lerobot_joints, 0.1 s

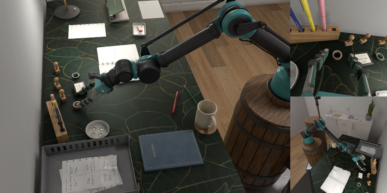R joints -57 56 124 -7 40 10, 772 775 55, 49 59 -65, 77 -64 0, 68. Camera -154 1241 1109, 51 -47 -72, -66 -75 3
{"j1.pos": -56.6, "j2.pos": 55.5, "j3.pos": 123.9, "j4.pos": -7.4, "j5.pos": 40.5, "j6.pos": 9.8, "grip.pos": 59}

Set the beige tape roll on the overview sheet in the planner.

{"j1.pos": -56.5, "j2.pos": 57.7, "j3.pos": 123.7, "j4.pos": -7.2, "j5.pos": 40.5, "j6.pos": 9.7, "grip.pos": 59}
